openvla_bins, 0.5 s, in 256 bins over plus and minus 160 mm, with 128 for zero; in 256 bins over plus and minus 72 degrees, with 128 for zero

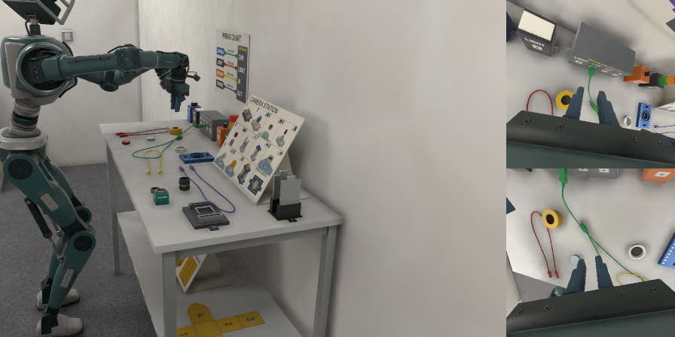R -331 -259 1985, -16 85 50, 68 47 -57, 19. L -329 -321 2149, 52 82 22, 39 1 -92, 26. Base. Camera 572, 4 -95 -32

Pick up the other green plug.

122 137 210 116 102 106 43 67 80 127 96 131 113 60 128 128 128
